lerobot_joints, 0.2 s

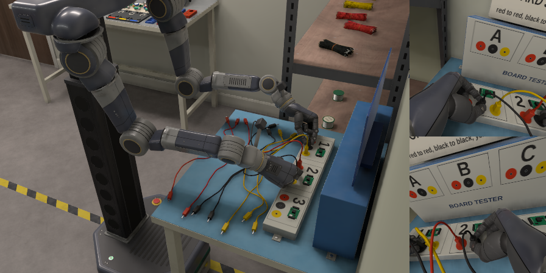R joints -24 24 20 68 24 -41 24, 623 -6 48, 19 73 -66, 96 -27 -3, 0, tips 17 37 123, 17 58 124, 7 45 62, -10 43 56, -22 42 51. L joints 2 17 7 75 34 -42 17, 620 155 48, 34 -67 -66, -90 -43 -3, 0, tips 18 -38 124, 17 -58 126, 7 -45 63, -10 -43 56, -22 -42 51. Torso joints 613. Base. Camera 850 -964 896, -39 70 -59, 89 45 -5
{"right_j1.pos": -23.7, "right_j2.pos": 24.2, "right_j3.pos": 19.8, "right_j4.pos": 67.8, "right_j5.pos": 24.2, "right_j6.pos": -40.9, "right_j7.pos": 24.0, "right_grip.pos": 0, "right_thumb_x.pos": 17.0, "right_thumb_y.pos": 37.4, "right_thumb_z.pos": 123.0, "right_index_x.pos": 16.8, "right_index_y.pos": 57.6, "right_index_z.pos": 124.4, "right_middle_x.pos": 6.8, "right_middle_y.pos": 44.7, "right_middle_z.pos": 62.3, "right_ring_x.pos": -10.0, "right_ring_y.pos": 42.8, "right_ring_z.pos": 56.0, "right_little_x.pos": -22.1, "right_little_y.pos": 42.0, "right_little_z.pos": 51.2, "left_j1.pos": 1.8, "left_j2.pos": 17.0, "left_j3.pos": 6.8, "left_j4.pos": 75.0, "left_j5.pos": 34.1, "left_j6.pos": -41.8, "left_j7.pos": 17.4, "left_grip.pos": 0, "left_thumb_x.pos": 18.0, "left_thumb_y.pos": -38.0, "left_thumb_z.pos": 123.8, "left_index_x.pos": 17.5, "left_index_y.pos": -58.0, "left_index_z.pos": 126.1, "left_middle_x.pos": 6.6, "left_middle_y.pos": -44.7, "left_middle_z.pos": 63.0, "left_ring_x.pos": -10.0, "left_ring_y.pos": -42.6, "left_ring_z.pos": 56.2, "left_little_x.pos": -21.6, "left_little_y.pos": -41.9, "left_little_z.pos": 51.3, "t1.pos": 612.9, "forward.pos": 0.0, "left.pos": 0.0, "turn_left.pos": 0.0}

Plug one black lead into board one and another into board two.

{"right_j1.pos": -23.6, "right_j2.pos": 24.7, "right_j3.pos": 19.8, "right_j4.pos": 67.8, "right_j5.pos": 23.3, "right_j6.pos": -42.3, "right_j7.pos": 24.5, "right_grip.pos": 0, "right_thumb_x.pos": 17.0, "right_thumb_y.pos": 36.4, "right_thumb_z.pos": 123.0, "right_index_x.pos": 16.8, "right_index_y.pos": 58.6, "right_index_z.pos": 124.4, "right_middle_x.pos": 6.7, "right_middle_y.pos": 44.7, "right_middle_z.pos": 62.2, "right_ring_x.pos": -10.1, "right_ring_y.pos": 42.9, "right_ring_z.pos": 55.6, "right_little_x.pos": -21.7, "right_little_y.pos": 42.0, "right_little_z.pos": 51.3, "left_j1.pos": 1.8, "left_j2.pos": 17.5, "left_j3.pos": 6.8, "left_j4.pos": 75.0, "left_j5.pos": 33.1, "left_j6.pos": -43.1, "left_j7.pos": 18.2, "left_grip.pos": 0, "left_thumb_x.pos": 18.0, "left_thumb_y.pos": -36.0, "left_thumb_z.pos": 123.8, "left_index_x.pos": 16.5, "left_index_y.pos": -59.0, "left_index_z.pos": 126.1, "left_middle_x.pos": 6.6, "left_middle_y.pos": -44.8, "left_middle_z.pos": 63.0, "left_ring_x.pos": -10.0, "left_ring_y.pos": -42.1, "left_ring_z.pos": 56.2, "left_little_x.pos": -21.2, "left_little_y.pos": -41.1, "left_little_z.pos": 51.1, "t1.pos": 612.0, "forward.pos": -0.2, "left.pos": 0.1, "turn_left.pos": 0.0}
